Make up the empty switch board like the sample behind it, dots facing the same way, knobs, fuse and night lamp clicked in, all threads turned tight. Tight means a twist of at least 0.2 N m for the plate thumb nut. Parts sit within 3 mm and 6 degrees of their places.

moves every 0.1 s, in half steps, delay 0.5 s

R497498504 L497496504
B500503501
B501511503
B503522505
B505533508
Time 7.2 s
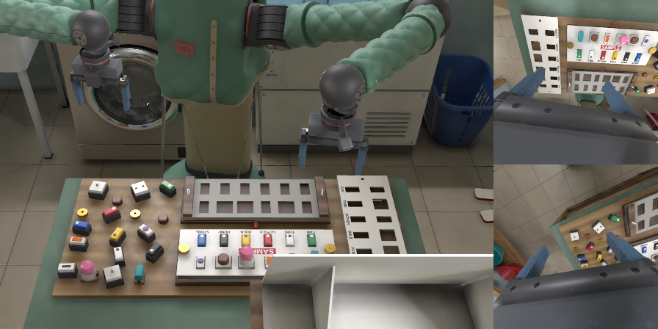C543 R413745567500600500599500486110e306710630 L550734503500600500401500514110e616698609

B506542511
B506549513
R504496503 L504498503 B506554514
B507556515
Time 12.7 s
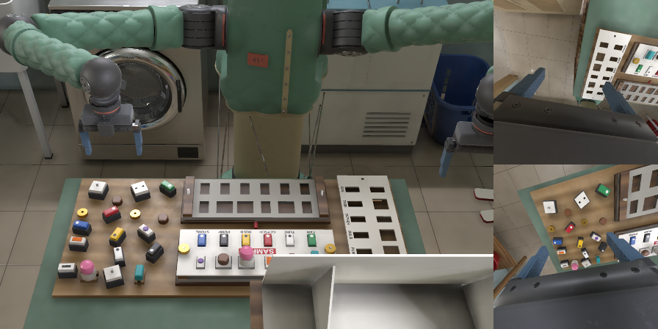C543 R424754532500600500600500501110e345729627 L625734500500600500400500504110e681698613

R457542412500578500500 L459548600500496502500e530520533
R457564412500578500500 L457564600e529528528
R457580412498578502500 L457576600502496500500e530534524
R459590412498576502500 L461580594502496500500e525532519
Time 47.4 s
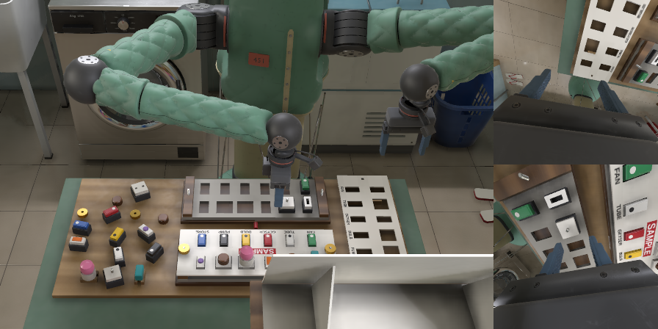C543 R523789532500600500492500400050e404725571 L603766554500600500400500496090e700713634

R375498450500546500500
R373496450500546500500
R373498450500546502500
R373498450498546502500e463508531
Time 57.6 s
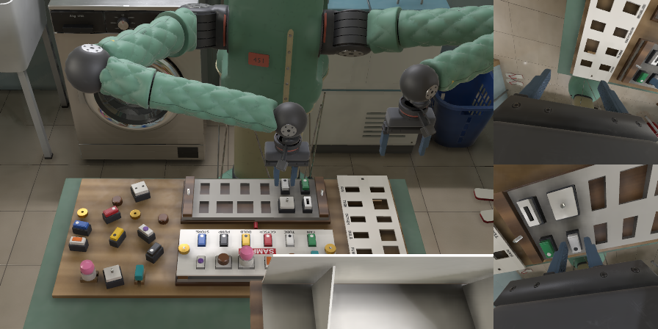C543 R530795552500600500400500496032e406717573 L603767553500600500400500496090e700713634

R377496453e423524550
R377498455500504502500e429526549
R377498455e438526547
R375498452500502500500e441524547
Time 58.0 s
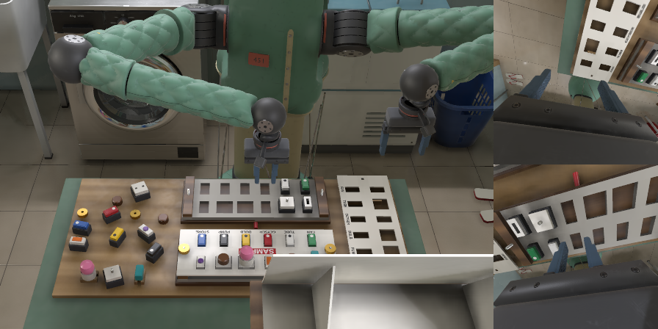C543 R516789547500600500400500497032e393717580 L603766554500600500400500496090e700713634

R375498452500502500500e448524545
R375498452498504500500e455522542
R375498452498504502500
R373496452
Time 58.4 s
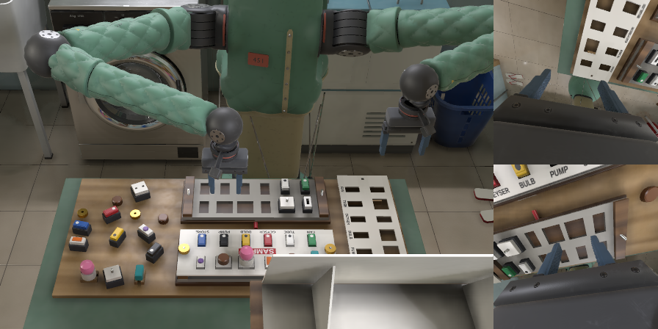C543 R488788535500600500400500500056e375721592 L603766554500600500400500496090e700713634

R377498453500502500500
R375498452500504500500e474518527
R373498452e482512521
R379496453500502502500e487510516
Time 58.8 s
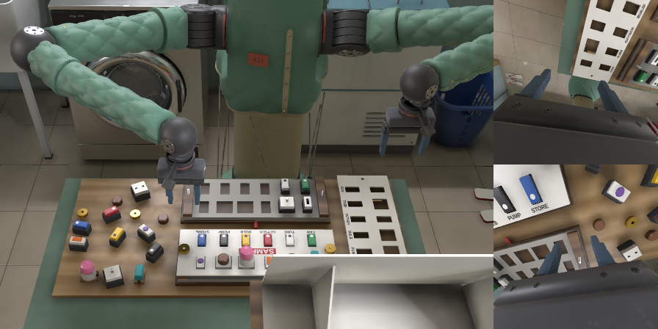C543 R462789525501600501400501502056e362725603 L603766554500600500400500496090e701713634

R379498455500504502500
R390508457
R407520465498502502500
R435526477
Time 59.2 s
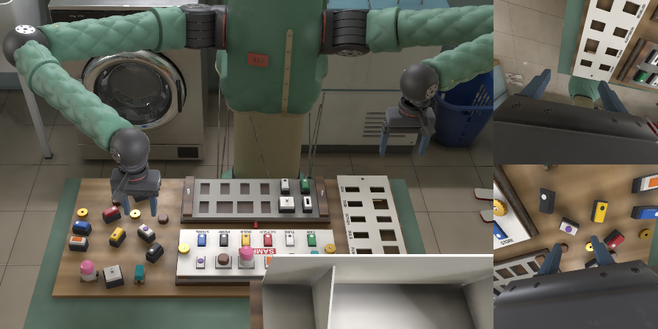C543 R436789515501600500400501504056e354729612 L603766554500600500400500496090e701713634

R462522486
R483512493
hold
hold
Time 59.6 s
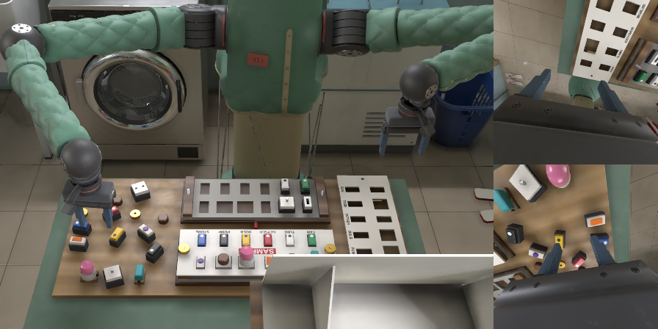C543 R411789505500600501400500506056e350732617 L603766554500600500400500496090e701713634

hold
hold
hold
R504496503
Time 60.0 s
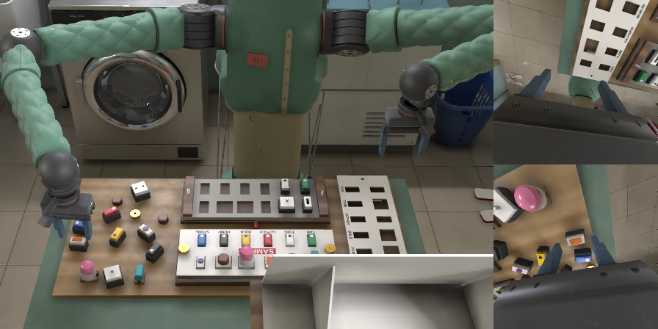C543 R401794501500600500400500507056e349735617 L603766554500600500400500496090e701713634

hold
hold
hold
hold
hold
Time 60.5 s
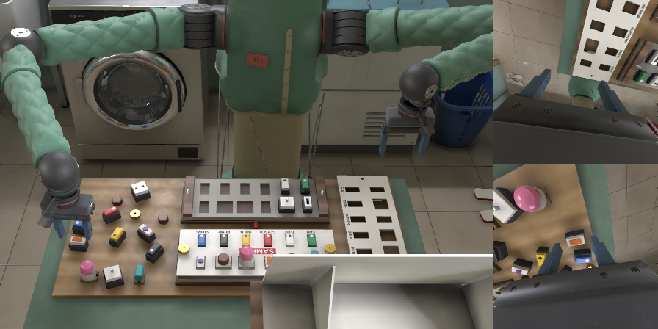C543 R401794501500600500400500507056e349735617 L603766554500600500400500496090e700713634

hold
R501508504
R500518508500502498500
R499530506e507508487
R499534504
R500528502
R500518502
hold
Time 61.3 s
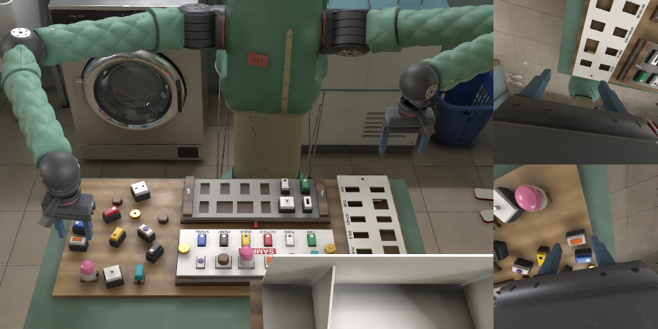C543 R401795501500600500400500507056e349735617 L603766554500600500400500496090e701713634

R502500502
R502498502500500500476
hold
hold
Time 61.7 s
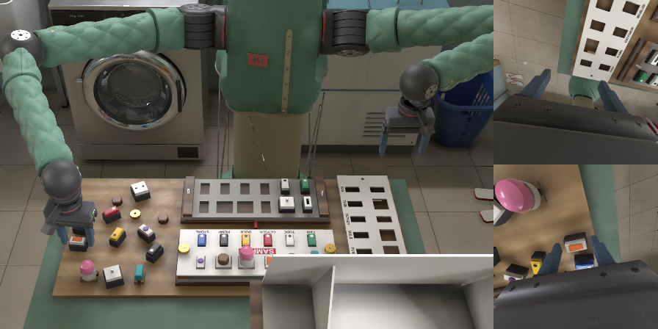C543 R401802502501600500400500507056e349737617 L603766554500600500400500496090e700713634

hold
hold
hold
R500478502
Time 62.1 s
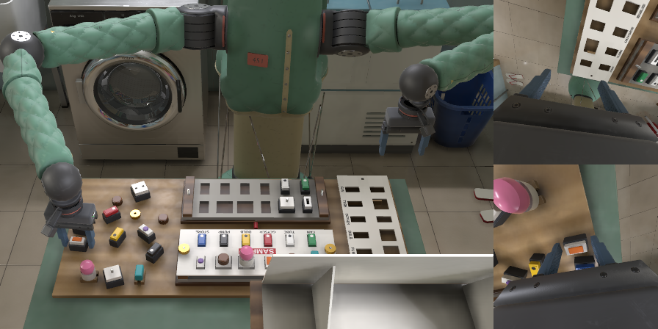C543 R401803502501600500400501507056e349737617 L603766554500600500400500496090e700713634

R504454503500498500500
R515426507500494500500
R534412513500486500500
R563428521500474500500e518472481
R590458528500462502500e524478470
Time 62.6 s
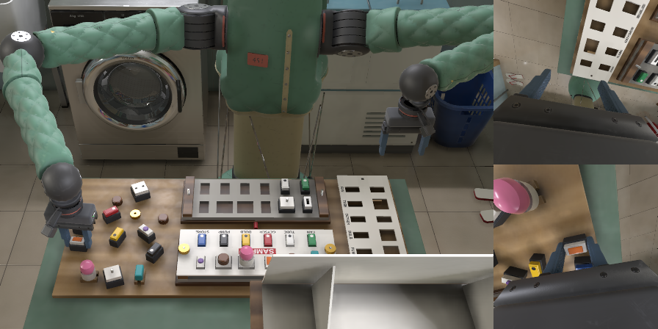C543 R401803502501600500400501507041e349737617 L603766554500600500400500496090e700713634

R616484534500452502500e528484465
R627494538500448500500e531494457
R634498542500446498500e536492452
R631498541500446498500e541492449
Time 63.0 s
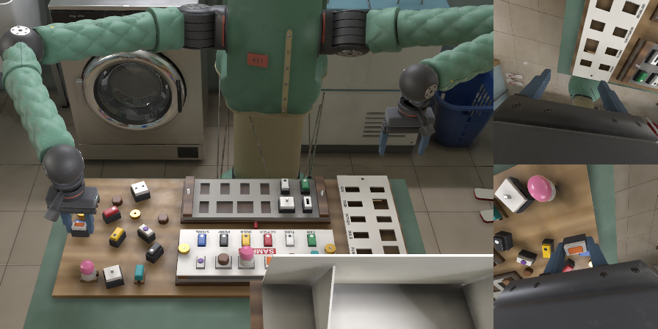C543 R404791503501600500400501503041e349734618 L603766554500600500400500496090e700713634

R634498542500444498500e546494444
R634498542500444500500e553492439
R631498541500446500500e558496436
R631496541500446498500e562492437
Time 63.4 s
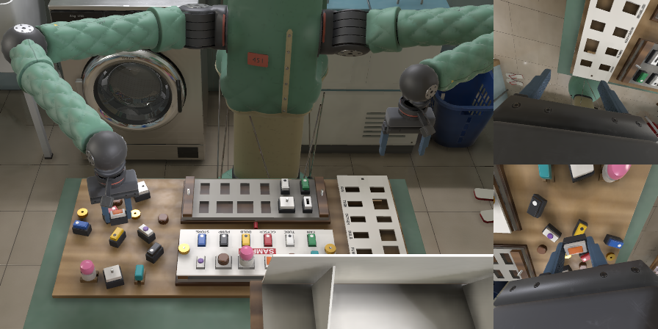C543 R430786510499600500406499466041e354729613 L603766553500600500400500496090e700713634

R631498541500446498500
R629496540500446500500
R631498541500444500500
R631498539500444498500e585496434
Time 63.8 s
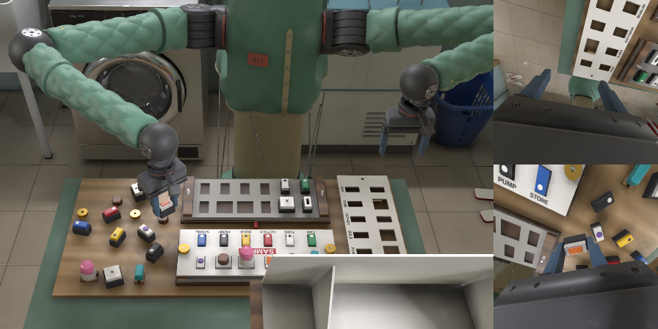C543 R458786518499600500427499432041e362727603 L603766554500600500400500496090e700713634

R623502537500448498500e586496438
R613506537500452500500
R590524530500462500500
R561540521500474498500
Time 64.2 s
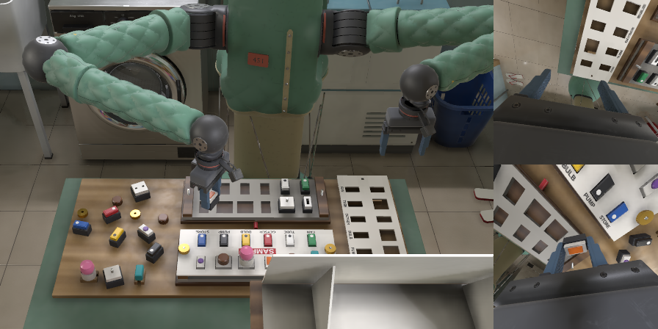C543 R486786526499600500459499409041e374725591 L603766554500600500400500496090e700713634

R531542510500486498500
R511534506
R502514502
hold
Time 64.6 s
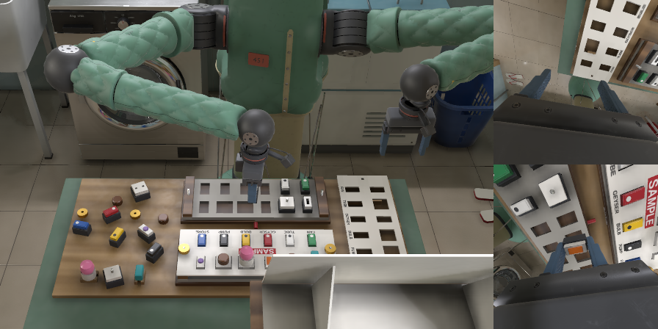C543 R511787534499600500495500400041e391723579 L603766554500600500400500496090e700713634

hold
R498498502
hold
hold
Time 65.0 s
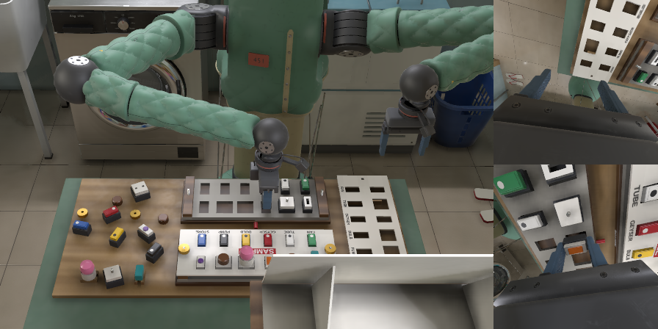C543 R517795535500600500504500400041e398727574 L603766553500600500400500496090e700713634

R495498503
R493498503
hold
hold
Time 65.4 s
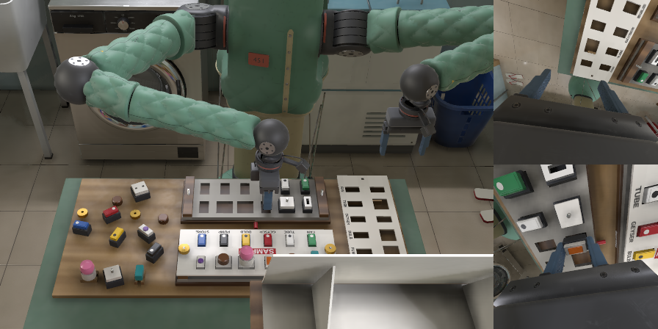C543 R518796535500600500504500400041e398728574 L603766554500600500400500496090e700713634

hold
hold
hold
hold
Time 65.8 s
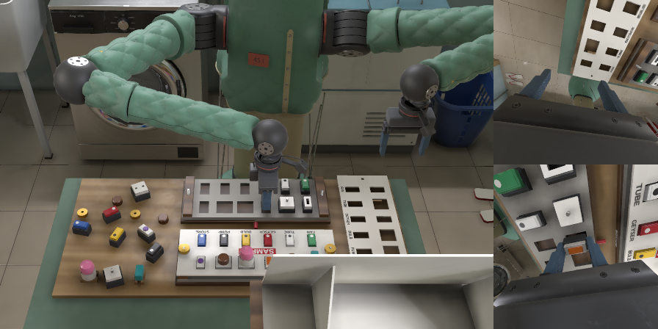C543 R517796535500600500503500400041e397728574 L603766554500600500400500496090e700713634

hold
hold
hold
R499496504
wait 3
R500502500
R500506498
R500510498
R500512500
R498512502
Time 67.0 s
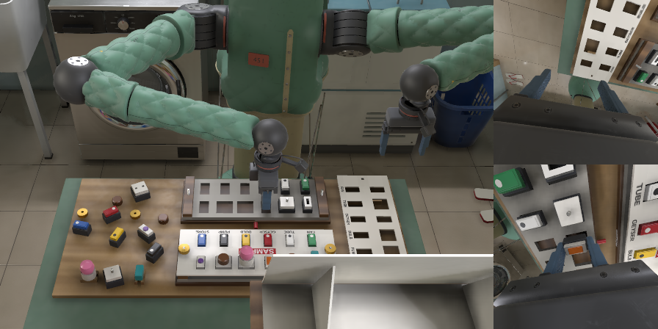C543 R517796536500600500503500400041e397728574 L603766554500600500400500496090e700713634

R498510502
R500510502
R500504502e507502495
hold
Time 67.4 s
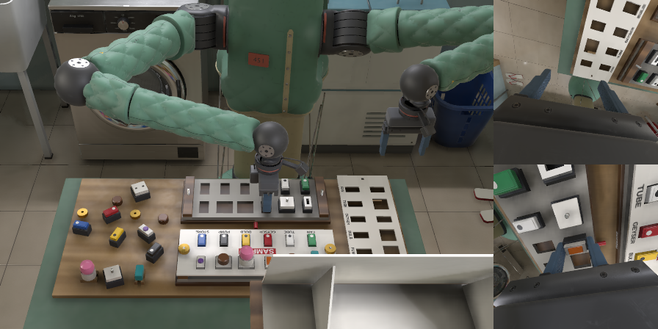C543 R517797535500600500503500400041e398729574 L603766554500600500400500496090e700713634

hold
hold
hold
R498498502
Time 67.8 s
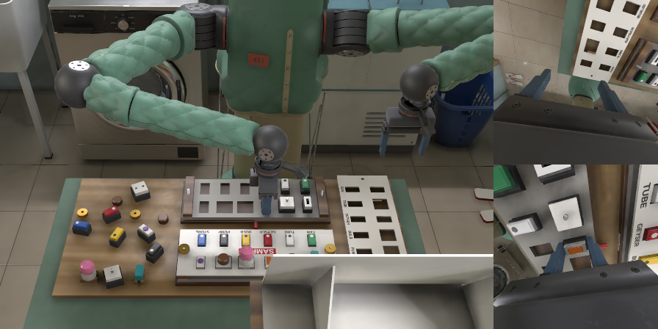C543 R517800535499600500503500400041e398730573 L603766554500600500400500496090e700713634

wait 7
R498498502500500500510
hold
hold
hold
hold
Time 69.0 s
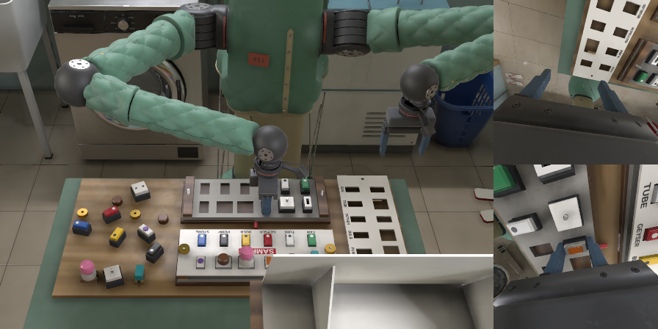C543 R517800535500600500504500400041e398729573 L603766554500600500400500496090e700713634

hold
R499478504
R497460504
R485442501498504500500
R465442499500510500500
R431456496500518500500
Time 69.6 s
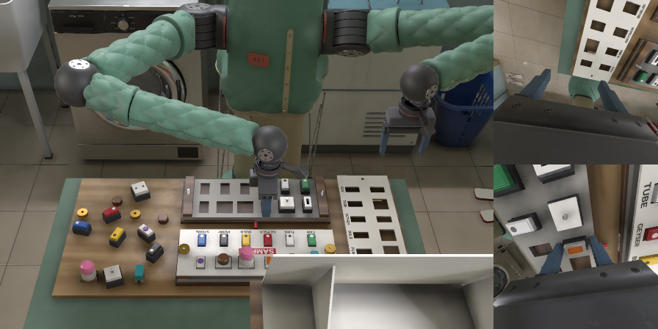C543 R517800535500600500503500400051e398730573 L603766554500600500400500496090e700713634

R403480495500526500505e432500543
R381496492500534500500e420508553
R367498489500538500500e414512562
R365498491500538500500e415514566
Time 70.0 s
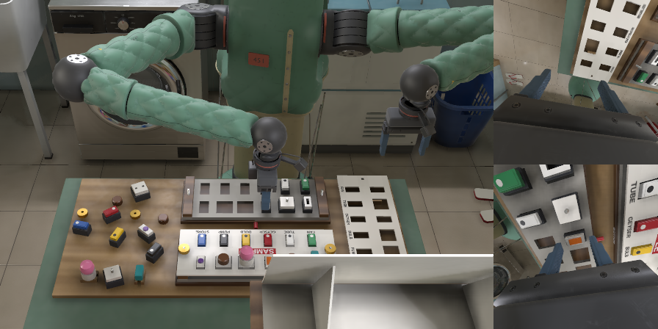C543 R516794535500600500503500400051e397727575 L603767554500600500400500496090e700713634

R363496491500538500500e419516569
R363496491500540500500e424518570
R365500491500538500500e431522570
R362498488500538500500e435522570
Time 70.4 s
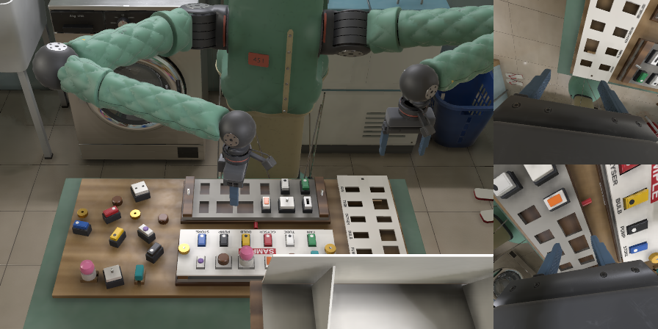C543 R498788533500600500485500401056e382725585 L603766554500600500400500496090e700713634

R362496488500540500500e441520570
R361498490500540502500e448520567
R365502491500538502500e455520562
R377512491500534500500
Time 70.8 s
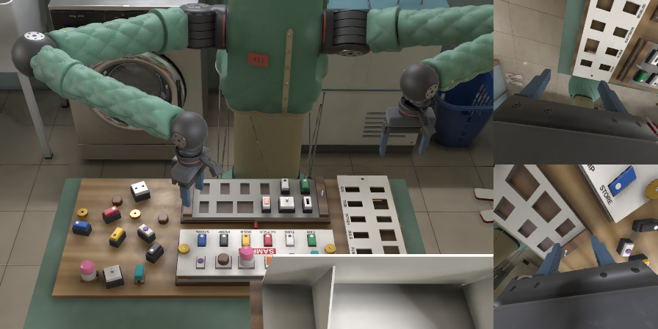C543 R470788531500600500458500409056e364727600 L603766554500600500400500496090e701713634

R398524491500530500500
R427530495500520502500
R456524497500512502500
R482512500500506500500
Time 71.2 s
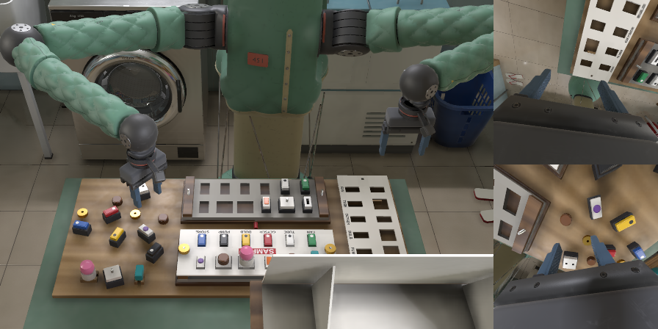C543 R438789528500600500432500427056e351732617 L603766554500600500400500496090e701713634

R496502501
hold
hold
hold
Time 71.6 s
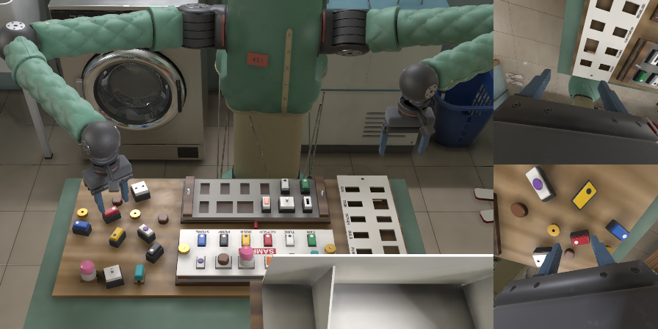C543 R419794526500600500419500441056e343737627 L603766554500600500400500496090e701713634

hold
R504496501
hold
hold
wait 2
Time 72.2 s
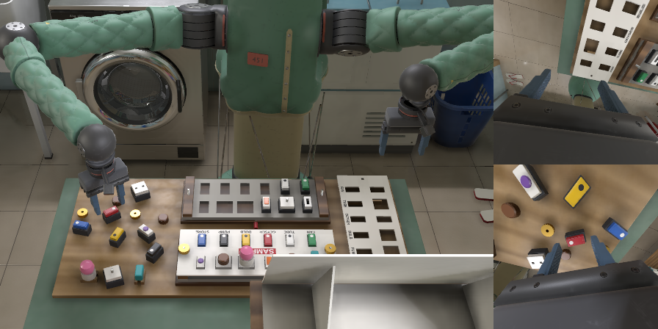C543 R417795526500600500418500443056e342738629 L603766554500600500400500496090e700713634

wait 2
R499508504
R497518505500498502500
R495528505
R497530504e504506491
R499524504
R502514502
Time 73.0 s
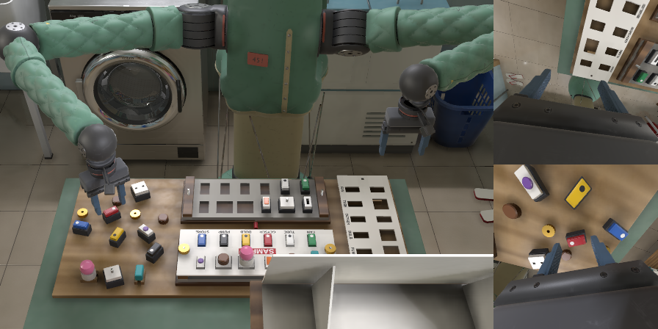C543 R418795526500600500418500443056e342738628 L603766554500600500400500496090e700713634

hold
hold
R500498502498500500476
hold
